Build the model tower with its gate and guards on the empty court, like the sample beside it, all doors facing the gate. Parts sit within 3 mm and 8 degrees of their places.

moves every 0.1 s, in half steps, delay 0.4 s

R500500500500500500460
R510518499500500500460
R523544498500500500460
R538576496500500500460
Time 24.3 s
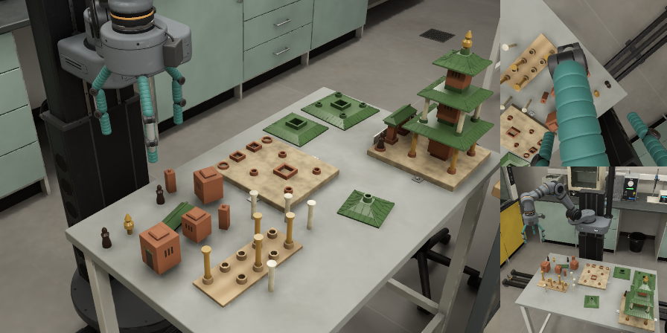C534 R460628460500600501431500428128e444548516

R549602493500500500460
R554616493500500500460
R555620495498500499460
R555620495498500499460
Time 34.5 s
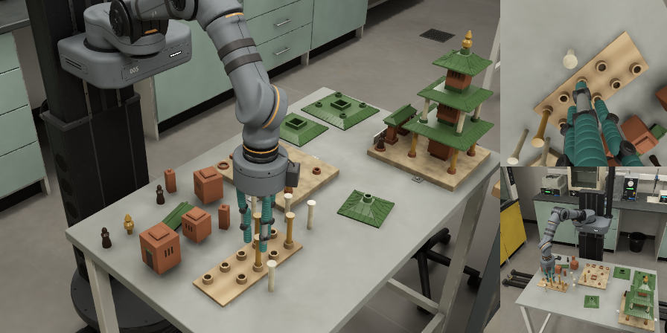C534 R509689466500600501432501426029e483579503

hold
R500490500
R500472500
R501450503
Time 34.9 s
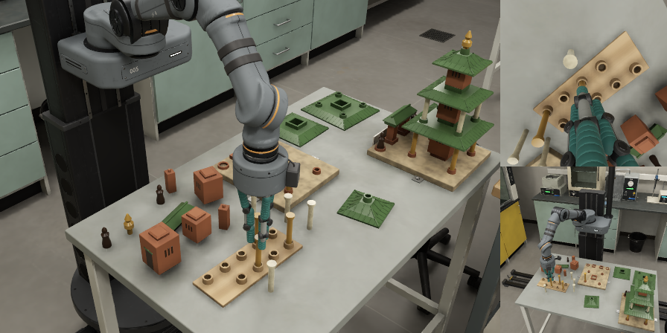C534 R509689466500600501432501426018e483579503

R502428508
R511412524
R522408547
R534422573
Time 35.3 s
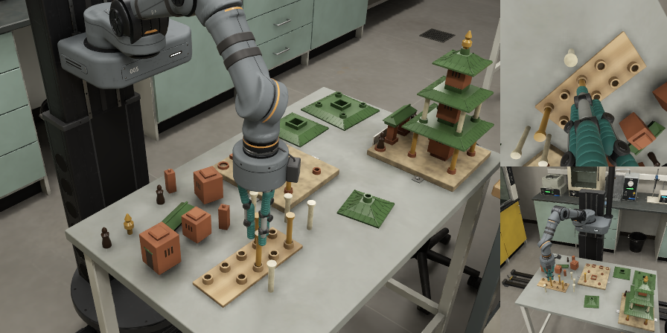C534 R509685466500600501432501426018e482577504

R545448594
R551476607501500503500
R553496611
R553510611
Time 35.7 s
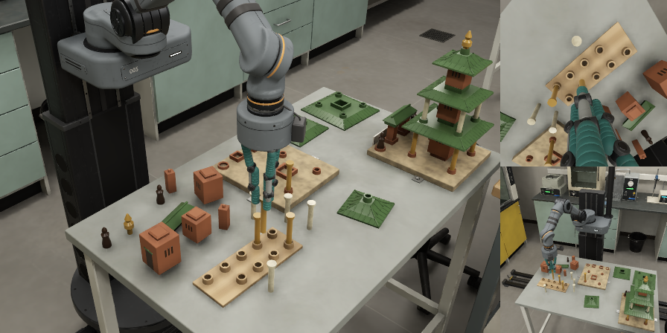C534 R512667473501600500432501427018e480565512

R552520608
R552528608
R551532607
R549536606
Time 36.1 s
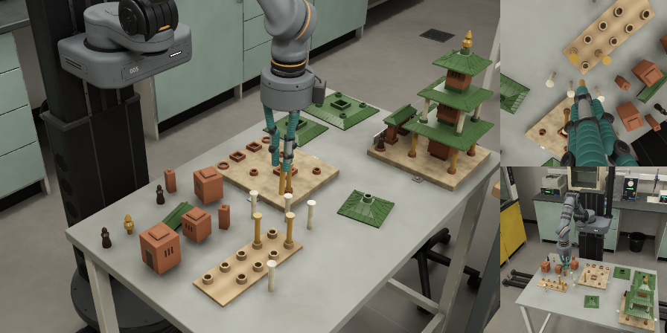C534 R523662496499600500432499426018e485556527

R550540605
R550544602
R549546599
R538546585
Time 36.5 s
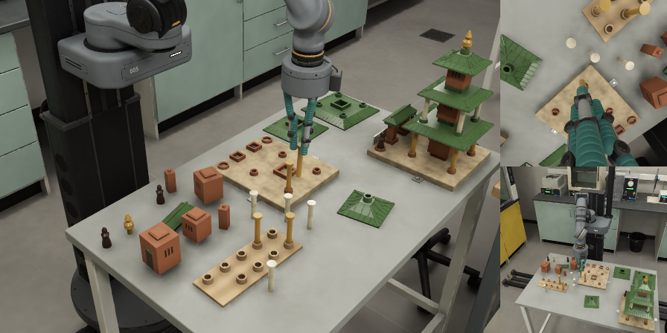C534 R534668520499600500432499427018e494556540

R527540562
R515528536
R507512511
R502502501
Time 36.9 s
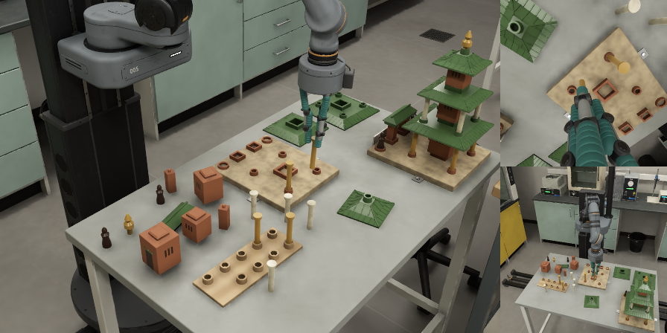C534 R544678542498600500432499427018e506560553

hold
hold
R498500499499500497500
R498502499
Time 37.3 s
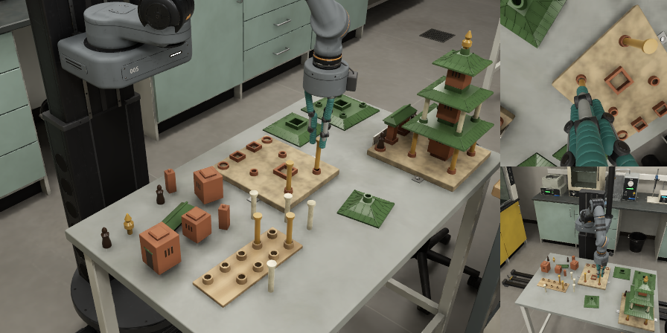C534 R547683549499600500432499426018e512564558

R498504499499500497500
R500508500
R500510500
R500512500
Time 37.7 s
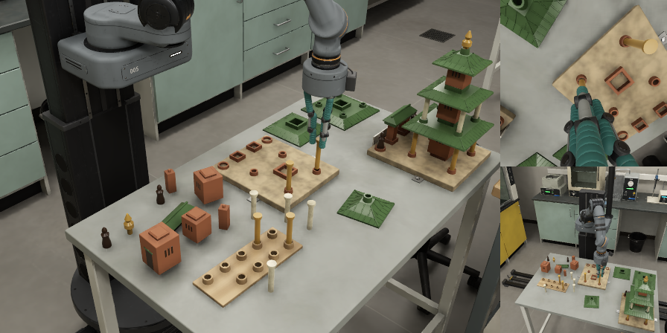C534 R547684549500600500432500426018e511563558

R500512500
R500510500
R500506500
hold
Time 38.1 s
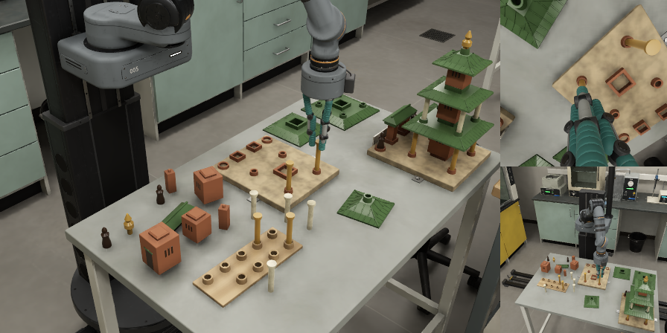C534 R547685549501600500432501426018e512564558

hold
R500502500500500500513
hold
hold
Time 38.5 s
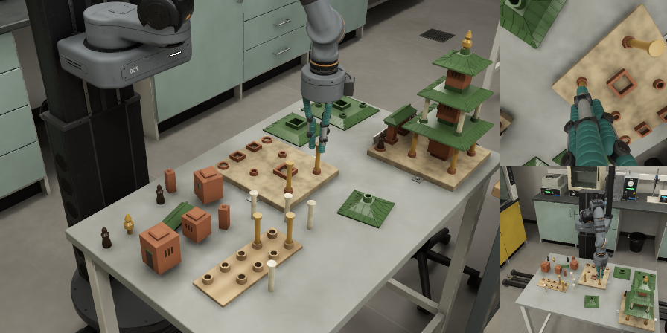C534 R547687549501600500432501426018e513565558

hold
hold
hold
R500492500
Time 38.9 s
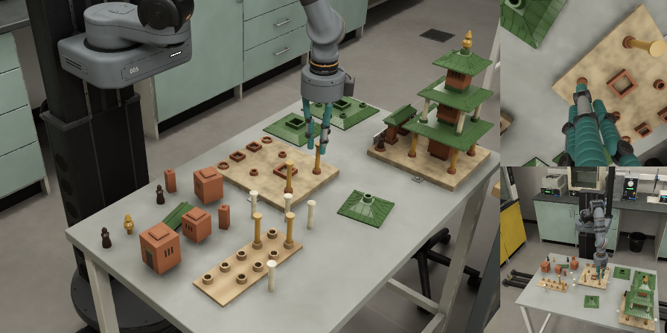C534 R547687549501600500432501426029e513565558

R500474500
R491458492500500500540
R475452480500498500540
R454456457500496500540
R430466435500492500540
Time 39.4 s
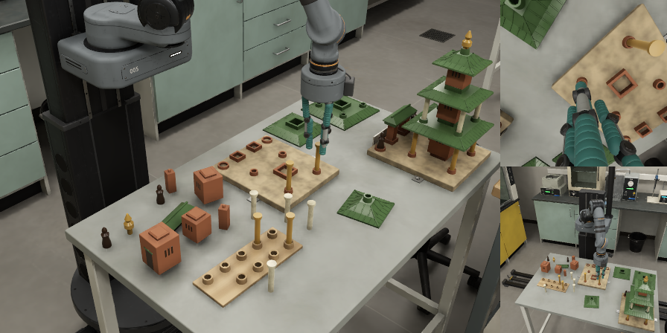C534 R547686549501600500432501426031e512565558

R416478419500490500540
R411488416501488503536
R411496416501486503500
R413500417501484503500
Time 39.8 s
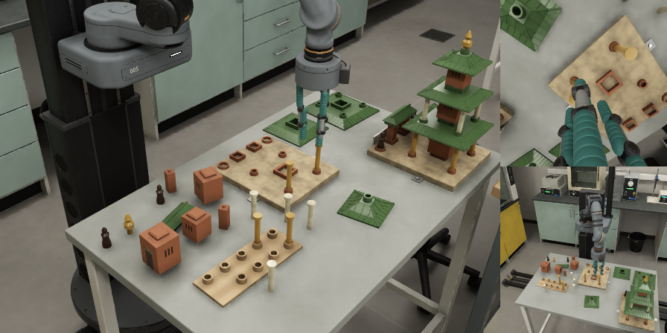C534 R541677544502600499433501425043e504557556

R411502416499484502500
R409504415499484502500
R411506416499482502500
R411508416499482502500
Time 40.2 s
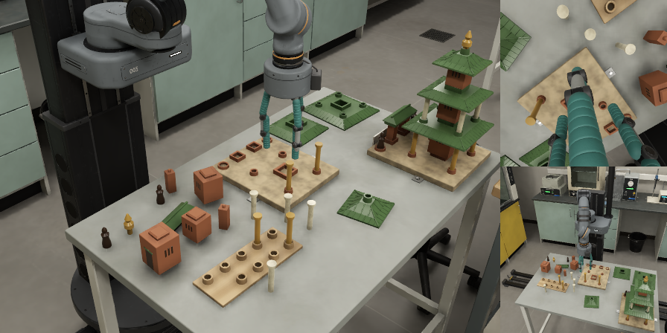C534 R523674526502600500441501420078e491552543

R411510416499484502500
R411512416499484502500
R411514416499486502500
R411514416499486502500
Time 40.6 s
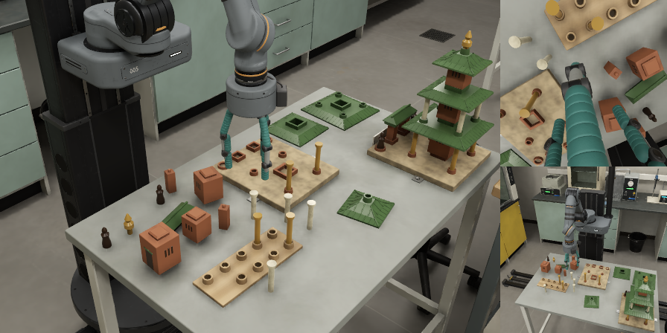C534 R503674507502600500452501412087e478551529

R413516417499488502500
R413518420499490502500
R425522432499492502500
R446524450
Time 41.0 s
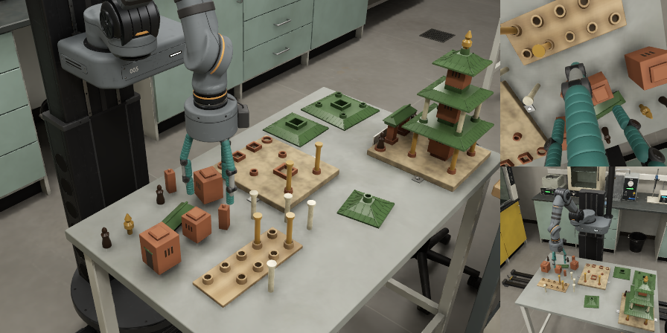C534 R484677489501600501462501407087e465554516

R470518469499498502500
R490508486
hold
hold
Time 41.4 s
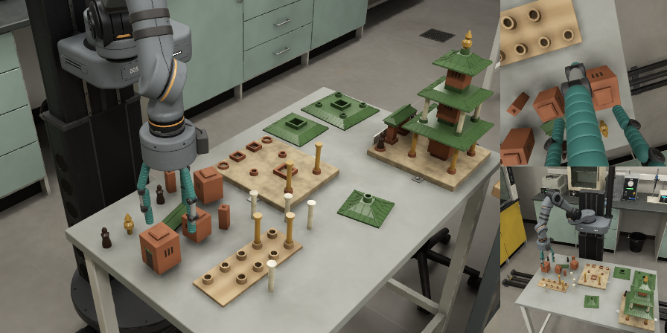C534 R466681472500600501470501405087e453559503

hold
R503514499
R504530498498498499500
R504536498
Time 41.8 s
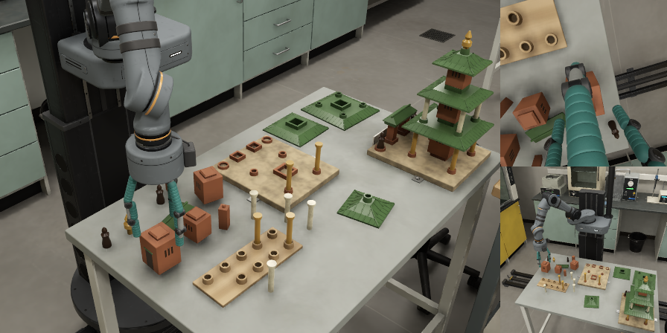C534 R462684468500600501471501404087e451562500

R500534500
R500526500
R500520500500500500475
hold
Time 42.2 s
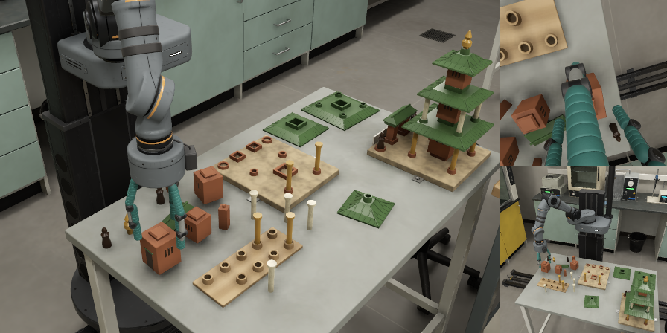C534 R462687467500600500472500404087e451564498

hold
hold
hold
hold
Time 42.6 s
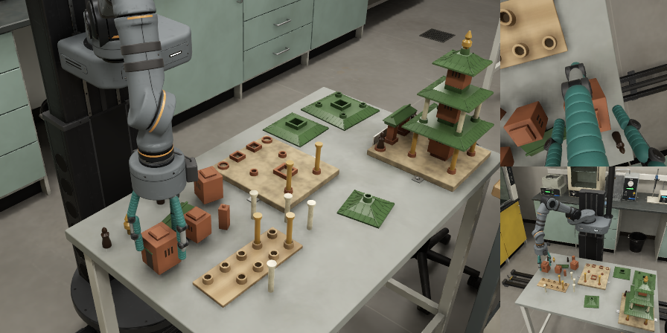C534 R463693467500600500472500404087e453568495

hold
R500500500500500500492
hold
R500494500
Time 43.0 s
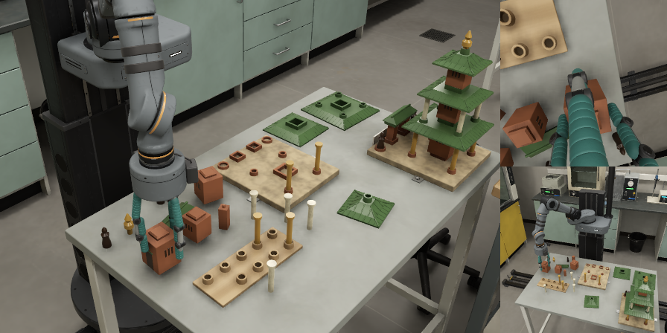C534 R463693467500600500472500404069e453568495

R500482500
R502456504500506500500
R506432509500512500500
R521410527500524500500
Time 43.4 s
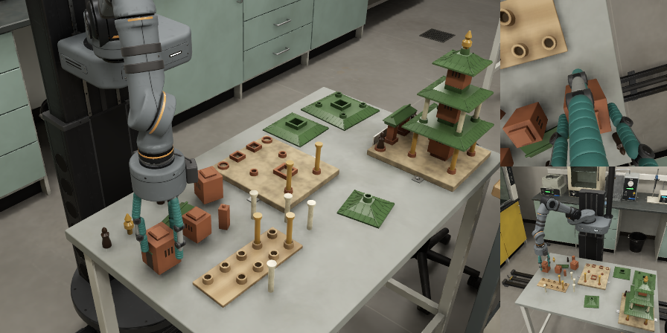C534 R462693467500600500472500404068e453568495

R539402550502534501500
R559420575502544501500
R573446591502552501500
R579474599502556501500
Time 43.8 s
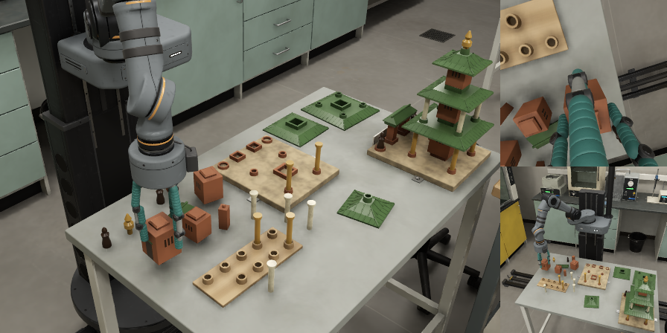C534 R463684468500600500468500405068e451562500

R583492601502560501500
R583506604501564498500
R582514603501564498500
R582520603503564499500
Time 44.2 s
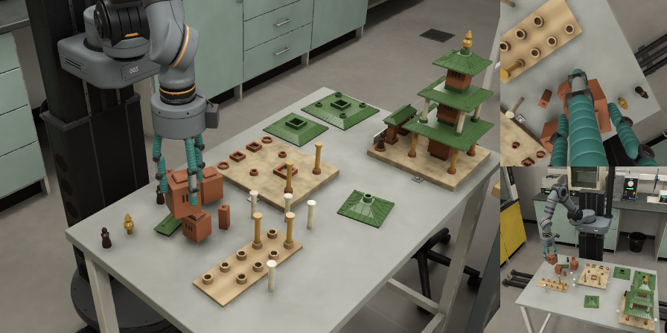C534 R475668483500600499439500420068e457549518

R581524600503562499500
R579530599502558501500
R579534599500554500500
R579538597501546498500
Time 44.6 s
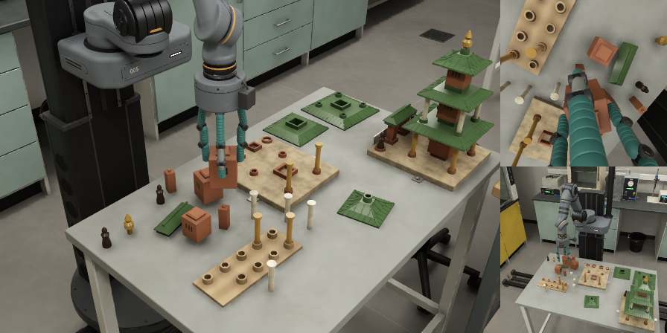C534 R492668505500600499410500457068e470546533

R574540593501538498500
R559538572501528498500
R540534549501518498500
R518520523
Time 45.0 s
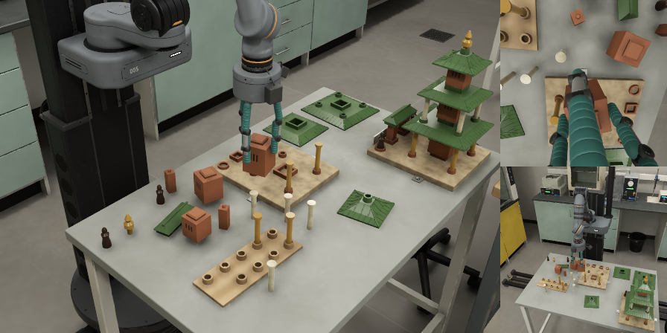C534 R510675527499600499400499499068e488549545

hold
hold
hold
R502498501
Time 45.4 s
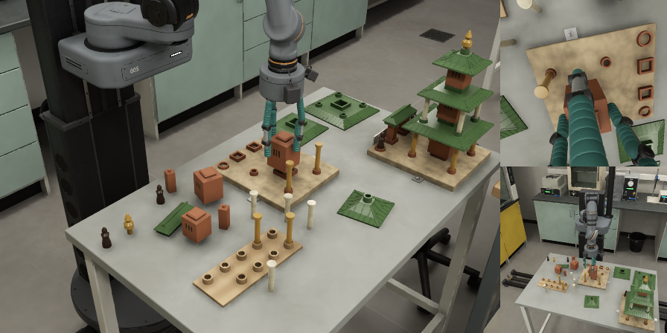C534 R522684544499600499402499521068e502556555

hold
R501498498502500501500
R499502497
R498508499
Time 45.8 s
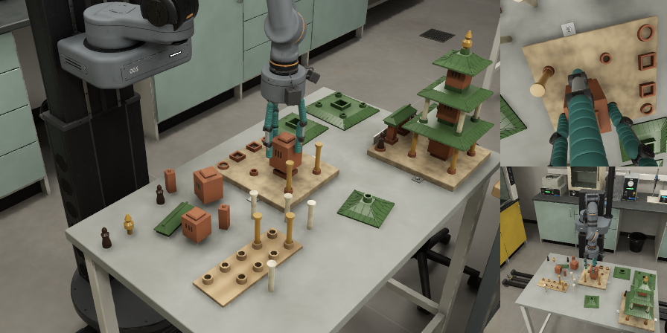C534 R523685544499600500402499522068e503556555

R500510500
R500510500
R500510500
R500508500
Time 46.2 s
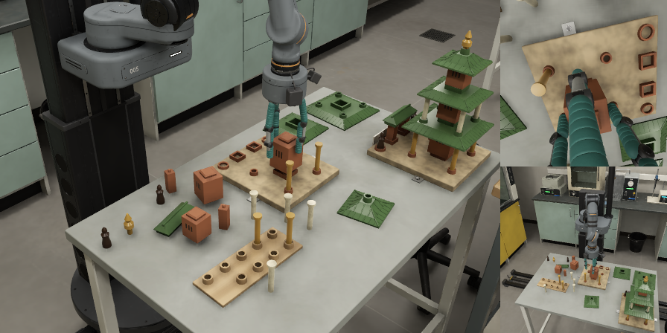C534 R523685544499600500402498522068e504557554

hold
hold
R500502500500500500519
hold
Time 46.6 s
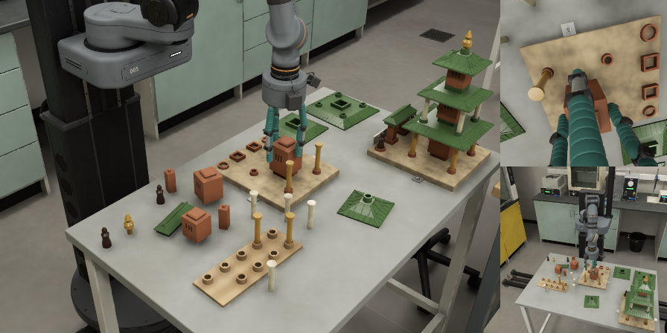C534 R523688544499600500402498522068e505559553

R500502500
hold
hold
hold
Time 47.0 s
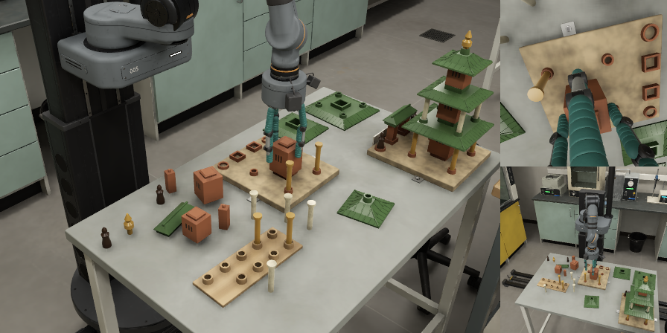C534 R523688544499600500402499522069e505559553

R500492500
R500466500
R500446496500500500460
R500450477500500500460
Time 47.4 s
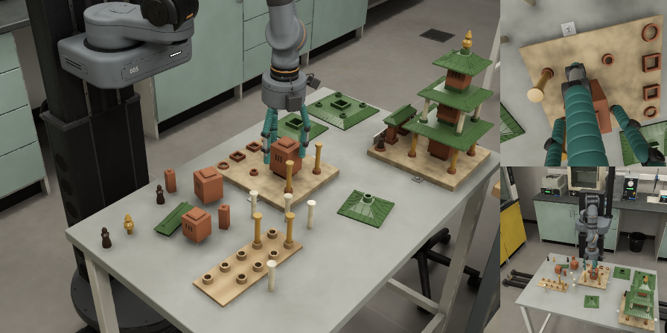C534 R523688544499600500402499522087e506559553

R501464449500500500460
R502478414500502500460
R501488392502502501460
R502496383502500501466
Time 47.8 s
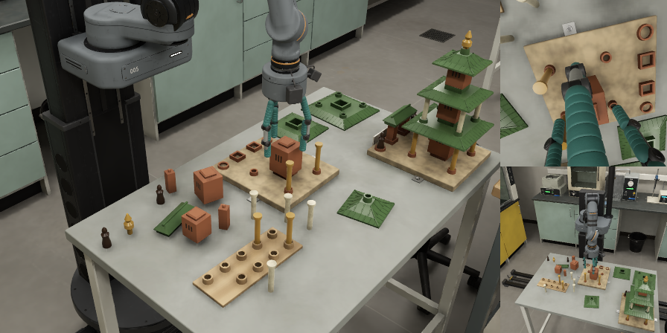C534 R523682544499600500402499522087e501555555

R503502382500500500500
R503506382
R503510382
R503514386498502499500
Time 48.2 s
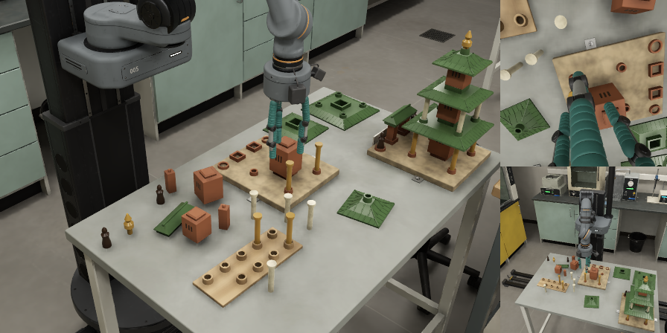C534 R524676527499600501403499523057e496554546

R502518395
R502522421
R502522452
R503512480
